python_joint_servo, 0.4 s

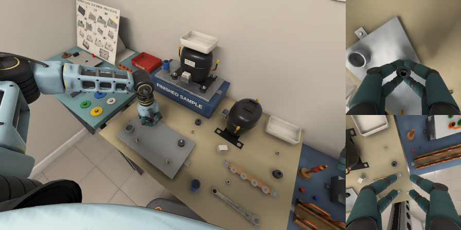R joints 70 104 -55 130 -77 98 -23, 315 -389 1035, 0 1 -100, -62 -79 -1, 24, tips 19 -20 131, 19 20 131, -19 20 131, -19 -20 131. L joints 95 47 -114 106 -92 69 6, 450 193 850, 0 0 -100, 61 -79 0, 0, tips 19 8 130, 19 -7 130, -19 -7 130, -19 8 130. Torso joints 688. Base. Camera 124 16 1379, 58 13 -80, 22 -97 0
right.servo_j([1.217, 1.812, -0.968, 2.267, -1.337, 1.708, -0.409])
right.gripper.move(0.024)
right.move_thumb(0.019, -0.020, 0.131)
right.move_index(0.019, 0.020, 0.131)
right.move_middle(-0.019, 0.020, 0.131)
right.move_ring(-0.019, -0.020, 0.131)
left.servo_j([1.654, 0.825, -1.998, 1.843, -1.614, 1.201, 0.100])
left.gripper.move(0.000)
left.move_thumb(0.019, 0.008, 0.130)
left.move_index(0.019, -0.007, 0.130)
left.move_middle(-0.019, -0.007, 0.130)
left.move_ring(-0.019, 0.008, 0.130)
torso.move(0.688)
base.move(0.000, 0.000, 0.000)

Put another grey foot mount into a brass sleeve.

right.servo_j([1.216, 1.814, -0.969, 2.268, -1.337, 1.706, -0.410])
right.move_index(0.019, 0.021, 0.131)
left.servo_j([1.665, 0.804, -2.022, 1.838, -1.608, 1.183, 0.112])
left.move_thumb(0.019, 0.005, 0.128)
left.move_index(0.019, -0.002, 0.127)
left.move_middle(-0.019, -0.003, 0.128)
left.move_ring(-0.019, 0.002, 0.127)
